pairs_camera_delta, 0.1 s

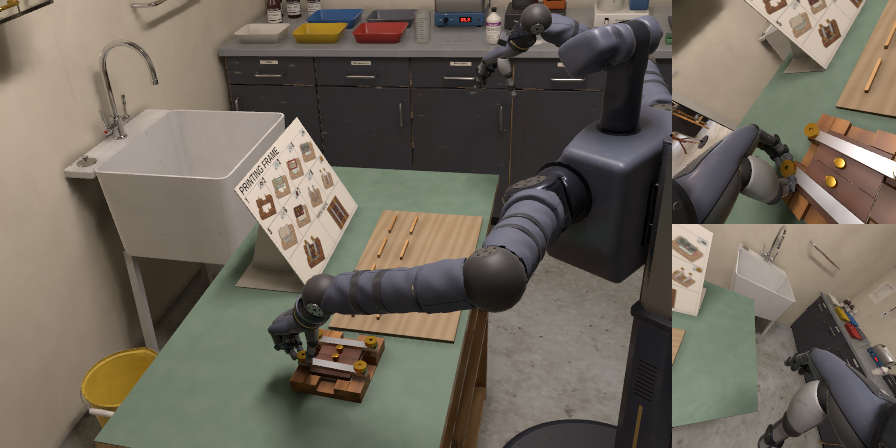R 420 -354 1907, 8 87 49, -65 -33 68, 96, tips 15 -12 123, 21 106 124, 4 106 125, -13 107 122, -28 104 102. L -65 253 1404, 9 87 48, 68 30 -67, 18, tips 16 -30 125, 23 -64 126, 6 -62 125, -10 -42 56, -22 -42 51. Base. Camera 966, -8 -86 -50

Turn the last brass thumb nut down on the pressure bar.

R: position x=+0 y=+0 z=+0 | L: position x=+1 y=+0 z=+1 rotation rx=+1.5 ry=+15.3 rz=+8.8 grip=-15 thumb thumb_x=+0 thumb_y=-11 thumb_z=-3 index index_x=-1 index_y=+7 index_z=-2 middle middle_x=+0 middle_y=+4 middle_z=-1 ring ring_x=+0 ring_y=-1 ring_z=+0 little little_x=+1 little_y=+1 little_z=+1 | base forward=+0 left=+0 turn_left=+0.0
